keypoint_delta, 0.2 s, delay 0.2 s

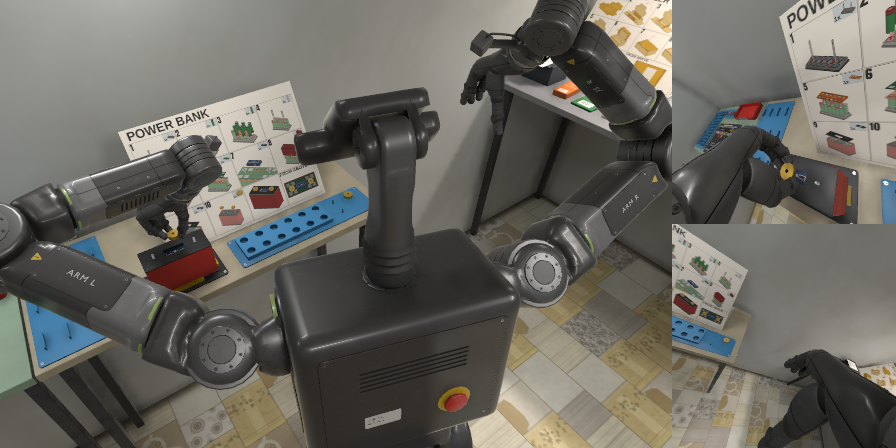R 265 421 765, 0 100 0, -27 0 96, 96, tips 15 -12 123, 21 106 124, 4 106 125, -13 107 122, -28 104 102. L -344 627 668, 0 100 1, 98 0 -21, 17, tips 15 -31 124, 24 -62 125, 6 -63 125, -10 -42 56, -22 -42 51. Base. Camera 761, -1 67 74, 100 2 0

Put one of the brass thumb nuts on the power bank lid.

R500500500 L452516472484500505512500491t501491498i499506498m501505498r500501501l500500500
